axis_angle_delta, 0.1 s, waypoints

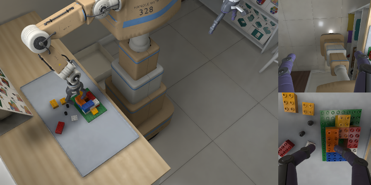R 81 -484 98, 0 0 -100, 4 100 0, 41, tips 0 -29 146, 0 28 147. L 383 143 538, 0 0 -100, 0 -100 0, 126, tips 0 75 146, 0 -74 147. Base. Camera 878 -799 1458, -39 38 -84, 62 78 6

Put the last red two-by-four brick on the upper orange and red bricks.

right position: 3.0 -9.9 -2.4; rotation: 0.00 0.00 -1.00 31.6; gripper: 4.1; thumb: 0.0 -0.1 0.0; index: 0.0 0.0 0.0
left position: 0.0 -0.1 0.0; rotation: -0.55 -0.83 0.01 0.1
base: 0.0 0.0 0.0
